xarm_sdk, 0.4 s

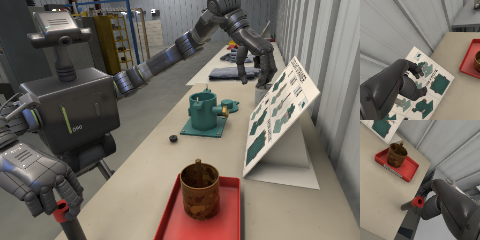R 530 -224 153, 0 0 -100, 88 47 0, 25, tips 15 26 124, 24 65 126, 6 66 126, -10 43 56, -22 42 51. L 631 281 262, 0 0 -100, -100 4 0, 32, tips 15 -23 124, 24 -70 126, 6 -71 125, -10 -40 66, -22 -39 59. Base. Camera 892 -256 436, -66 62 -43, 72 69 -10
right.set_servo_cartesian([530.3, -224.1, 153.3, -179.8, -0.1, 118.1])
right.set_gripper_position(219)
right.move_thumb(15.3, 25.6, 124.3)
right.move_index(24.3, 64.6, 125.9)
right.move_middle(6.3, 65.9, 125.5)
right.move_ring(-10.3, 43.0, 55.8)
right.move_little(-21.9, 41.8, 51.0)
left.set_servo_cartesian([630.8, 280.8, 261.8, 179.9, -0.2, -92.2])
left.set_gripper_position(283)
left.move_thumb(15.1, -23.3, 124.0)
left.move_index(24.0, -70.0, 125.6)
left.move_middle(5.8, -70.5, 125.2)
left.move_ring(-9.7, -40.3, 65.5)
left.move_little(-21.5, -39.4, 59.0)
base.move(0.0, 0.0, 0.0)

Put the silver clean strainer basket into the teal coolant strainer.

right.set_servo_cartesian([530.8, -227.1, 154.0, -179.8, -0.2, 118.1])
right.set_gripper_position(87)
right.move_thumb(19.2, 56.6, 113.2)
right.move_index(21.1, 44.8, 118.9)
right.move_middle(5.6, 51.5, 119.4)
right.move_ring(-10.1, 42.5, 56.0)
right.move_little(-21.2, 40.9, 51.7)
left.set_servo_cartesian([630.5, 278.1, 263.2, 179.9, -0.1, -92.2])
left.set_gripper_position(284)
left.move_thumb(15.3, -23.5, 124.0)
left.move_index(24.0, -70.1, 125.6)
left.move_middle(5.8, -70.6, 125.6)
left.move_ring(-9.8, -40.3, 65.6)
left.move_little(-21.7, -39.4, 58.4)
base.move(-3.3, 15.1, 0.3)
